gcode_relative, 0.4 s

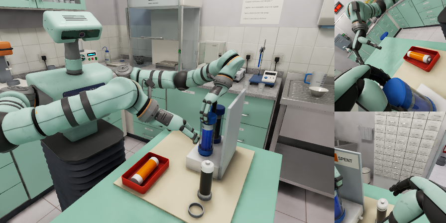R 608 25 237, -4 60 -80, 100 6 0, 79, tips 12 -7 104, 17 85 105, 3 85 105. L 595 202 220, -1 0 -100, -2 100 0, 52, tips 13 -7 105, 18 -72 105, 3 -71 105. Base. Camera 902 -378 536, -60 68 -42, 75 66 0

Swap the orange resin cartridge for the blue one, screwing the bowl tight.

T1 G91 G1 X-0.2 Y0.3 Z0.1 A0.0 B0.0 C0.0 S79.1
T2 G91 G1 X0.0 Y0.0 Z0.1 A0.2 B0.0 C21.9 S60.9
T2 M100 (thumb) 0.3 7.7 0.0
T2 M100 (index) 0.1 -6.5 0.1
T2 M100 (middle) 0.0 -6.5 0.3
